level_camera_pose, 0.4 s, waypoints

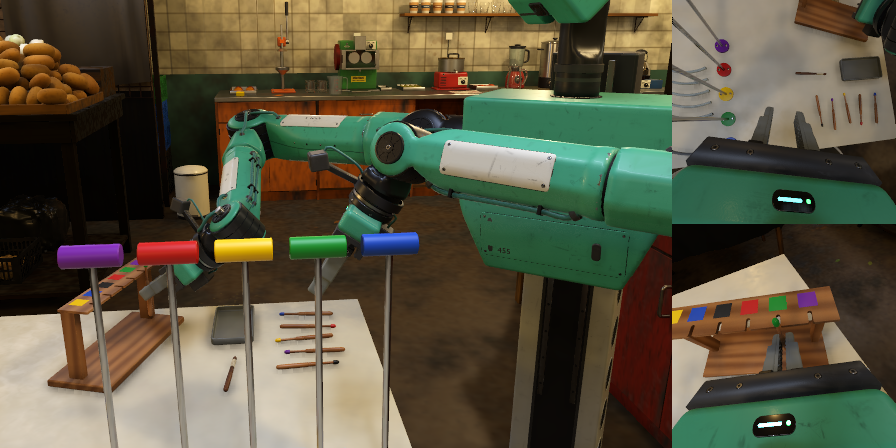R -331 432 1023, -80 59 13, 15 -1 99, 6. L -21 320 789, -52 85 6, 15 2 99, 32. Camera 1325, 0 29 96, 100 0 0
R417608506420559513515499599006 L495580447448585506515502599032

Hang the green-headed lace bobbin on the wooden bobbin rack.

R414609506420559513515499599000
